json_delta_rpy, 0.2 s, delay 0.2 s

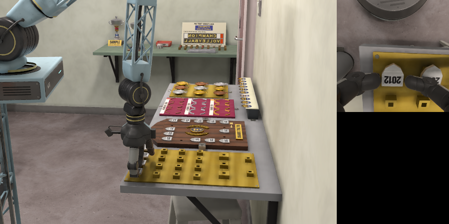R 450 -81 22, 1 4 -100, 18 98 4, 38, tips 0 -32 158, 30 124 157, 0 29 160, -30 121 160. Base. Camera 469 -1408 651, 6 95 -30, 100 -7 0

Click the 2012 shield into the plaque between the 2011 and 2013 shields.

{"arm": {"grip": 0.22, "thumb": {"thumb_x": 0.0, "thumb_y": 2.8, "thumb_z": 0.3}, "middle": {"middle_x": 0.0, "middle_y": -3.1, "middle_z": 0.0}}}
